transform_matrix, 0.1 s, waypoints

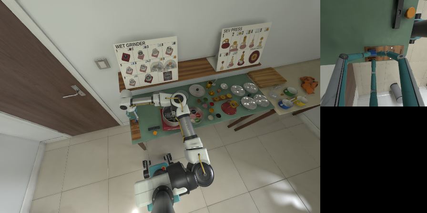R 562 105 105, -13 0 -99, -85 51 11, 22, tips 0 -18 200, 15 9 200, -15 9 199. Base. Camera 119 -20 1015, 48 -12 -87, -25 -97 0
matrix: -0.507 -0.852 -0.132 0.562 -0.859 0.512 -0.001 0.105 0.068 0.113 -0.991 0.105; gripper: 0.022; thumb: 0.000 -0.018 0.200; index: 0.015 0.009 0.200; middle: -0.015 0.009 0.199
base: 0.000 0.000 0.000

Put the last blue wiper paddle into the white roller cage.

matrix: -0.509 -0.851 -0.131 0.562 -0.858 0.513 0.002 0.105 0.066 0.113 -0.991 0.073; gripper: 0.023; index: 0.016 0.009 0.200; middle: -0.015 0.009 0.200
base: 0.000 -0.001 0.000
